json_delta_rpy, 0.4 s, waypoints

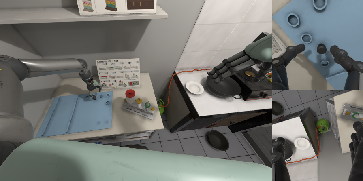R 410 -342 1360, 0 0 -100, 0 100 0, 126, tips 0 -75 145, 23 74 147, 0 74 147, -23 74 147. L 555 401 941, -1 -1 -100, -93 37 0, 48, tips 0 34 145, 23 -103 129, 0 -32 146, -23 -100 132. Base. Camera 129 8 1604, 60 6 -80, 10 -99 0

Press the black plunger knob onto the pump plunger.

{"right": {"position": {"x": 0.1, "y": 0.2, "z": -0.1}, "thumb": {"thumb_x": 0.0, "thumb_y": 0.1, "thumb_z": 0.0}, "index": {"index_x": 0.0, "index_y": -0.1, "index_z": 0.0}, "middle": {"middle_x": 0.0, "middle_y": -0.1, "middle_z": 0.0}, "ring": {"ring_x": 0.0, "ring_y": -0.1, "ring_z": 0.0}}, "left": {"position": {"x": 5.2, "y": 58.9, "z": -44.0}, "rotation": {"roll": 0.4, "pitch": -0.1, "yaw": -1.1}, "thumb": {"thumb_x": 0.0, "thumb_y": 0.2, "thumb_z": 0.0}, "index": {"index_x": 0.0, "index_y": -0.2, "index_z": 0.3}, "middle": {"middle_x": 0.0, "middle_y": 0.6, "middle_z": -0.1}, "ring": {"ring_x": 0.0, "ring_y": -3.3, "ring_z": -3.2}}, "base": {"forward": 0.2, "left": -0.1, "turn_left": 0.0}}
